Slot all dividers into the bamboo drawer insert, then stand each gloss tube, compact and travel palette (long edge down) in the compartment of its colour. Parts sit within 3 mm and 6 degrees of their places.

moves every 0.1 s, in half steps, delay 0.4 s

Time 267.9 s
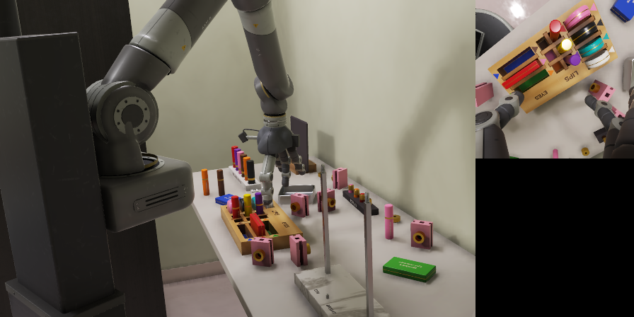C514 R520613624496600506544496590112t500431676i530625657m500567678r470623659e499470560

R543510444506536506500e527502453
R543510444506534504500e525502449
R543508446506534504500
R541510446506534504500
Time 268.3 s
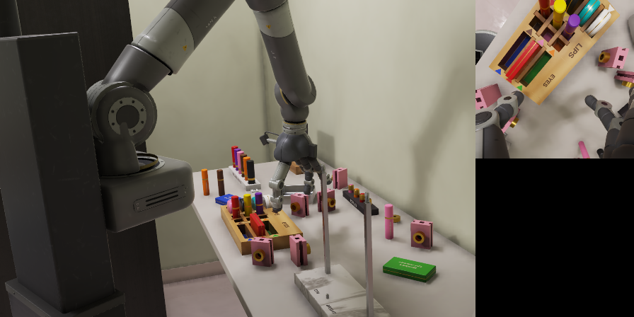C514 R529615613493599511567497574112t500431676i530625657m500567678r470623659e505470551

R541510446506534504500
R543510446508536504500
R543510446508536502500
R541510444508534502500
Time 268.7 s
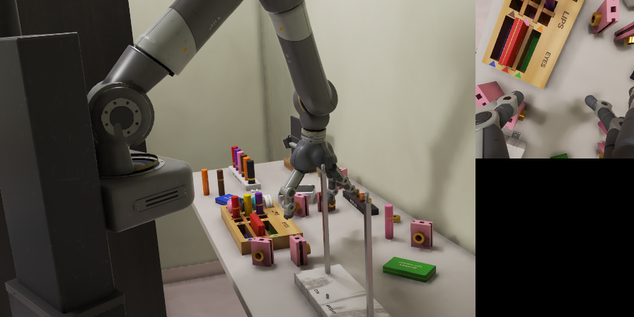C514 R539617601493598517585497553113t500431676i530625657m500567678r470622659e510471541

R541510446508534502500
R541510446508534500500
R543508446508534500500
R541508446508536500500
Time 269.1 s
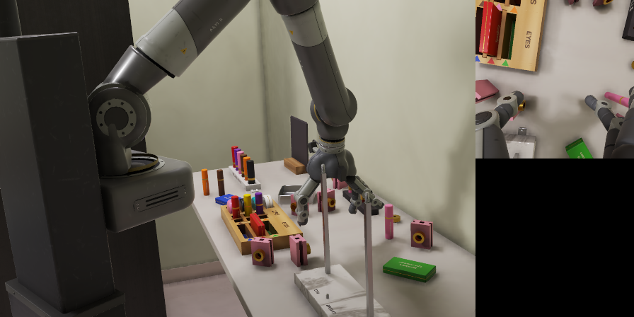C514 R548619590495597524595497530113t500431676i530625657m500567678r470622659e514471530

R541510444508536500500
R541510446508534498500
R541510446508534498500
R541510446506536498500
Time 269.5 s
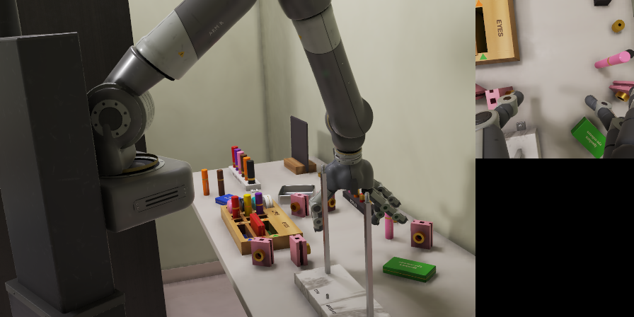C514 R557622578501595530600498504113t500431676i530625657m500567678r470622659e517473519

R541510446506536496500
R541510448508534496500
R541510448508534496500
R539512448506534496500
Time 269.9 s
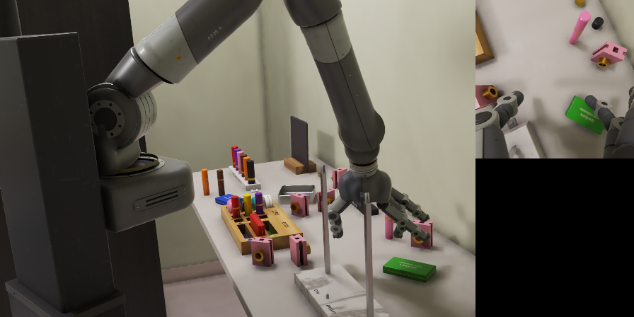C514 R567624566510593534597498476113t500431676i530625657m500567678r470622659e519476508

R537516452506532494500
R526526465504522496500
R513534483502512498500
R504522496
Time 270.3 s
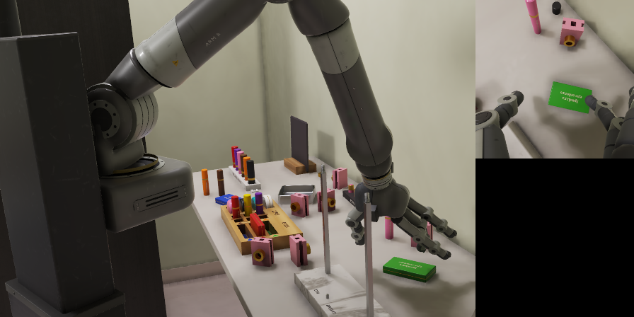C514 R577626553523591535585499448113t500431676i530625657m500567678r470622659e519479499

R500506500
hold
hold
R498514502
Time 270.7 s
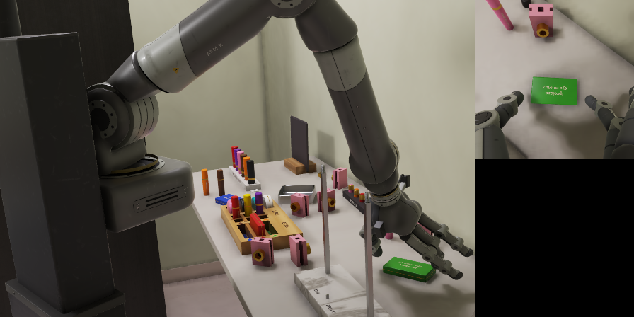C514 R582632546530589534577499436113t500431676i530625657m500567678r470622659e522485492

R498526504
R498530502
R500526500
R500516500
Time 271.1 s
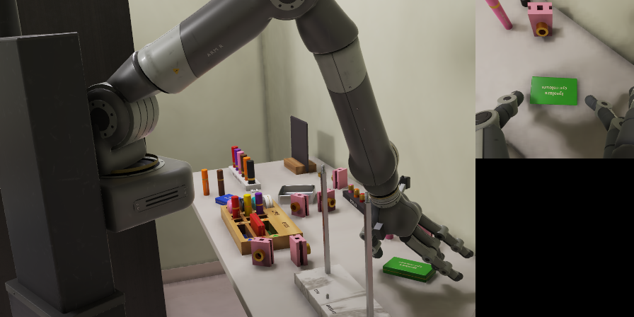C514 R583632546530589534577498436113t500431676i530625657m500567678r470622659e522486492

R500504500
hold
Rt500505500m500495500r500502498
Rt500513500m500488500
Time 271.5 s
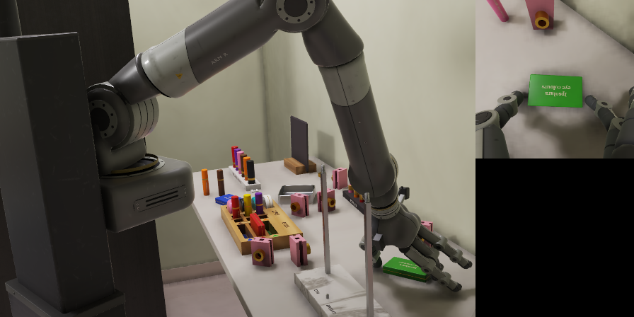C514 R582639546530589534577499436113t500431676i530625657m500567678r470622659e525491491

Rm500488500
Rt500502500i500500501m500497500
Rt500507500i500495504m500490500r500501499
Rt500514500i500493506m500479499r500497502
Rt500520500i500490508m500471498r500494505
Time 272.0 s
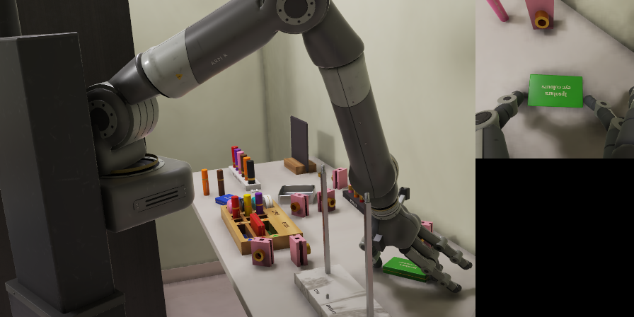C514 R582639547530589534577499436107t500433676i530625657m500563678r470622660e525491491

Ri500493505r500492506
Rt500523499i500496503m500470496r500494504
Ri500498501r500495503
hold
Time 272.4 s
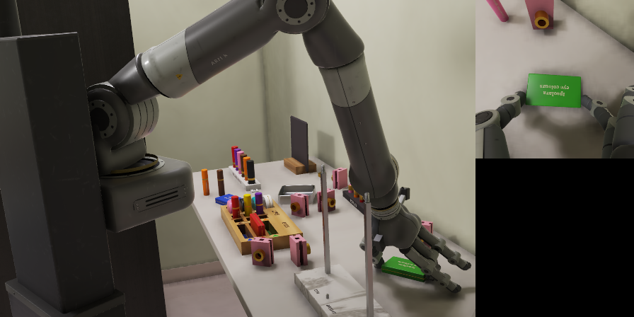C514 R582639547530589534577499436095t500437676i530619662m500556678r470619662e525491491

R498498502t500521499i500501499m500471496
R498482504500502500500
R494464506498502502500t500520499m500473497r500502499
R483464515494504508500t500519499i500504497m500474497
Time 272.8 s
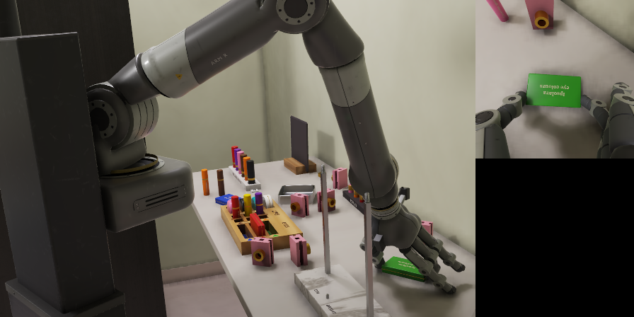C514 R582639546530589534577499436094t500439676i530607671m500555678r470608670e525491491

R474474527487508511500m500475497
R472480534485508513500t500518499
R472482534485508513500m500475497
R470484530483510515500e473470621
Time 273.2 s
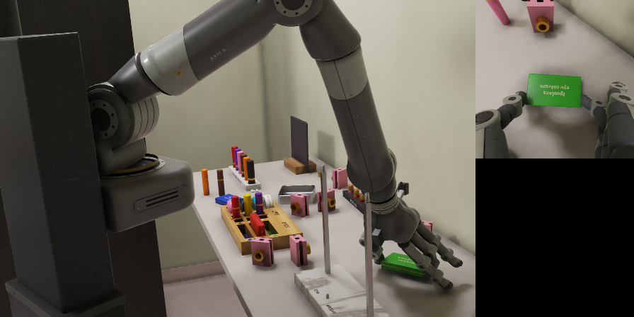C514 R582636547530589533576498435094t500439676i530604673m500556678r470604673e523487493

R470486532483510515500e471478615
R468488536483508515500e468486610
R464486542481510519500e464494606
R459486544479512521500e464500598
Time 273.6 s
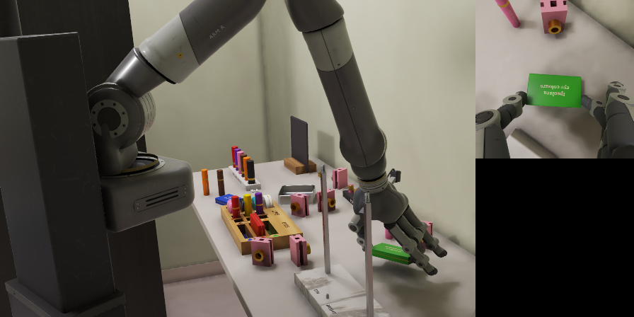C514 R576631552524594524573499431094t500439676i530602674m500556678r470608671e520477517

R457484548479514523500
R453482551478514527500
R451482553478514529500
R451486553478514529500
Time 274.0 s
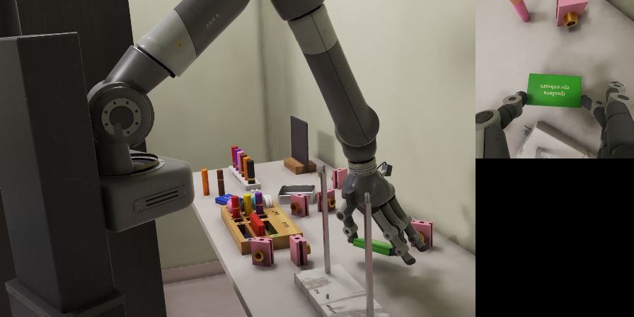C514 R568627561512599509567499425094t500439676i530602674m500556678r470608670e513473540

R451486553478514529500
R451486553480514529500
R451486551482514531500
R451486551482514531500
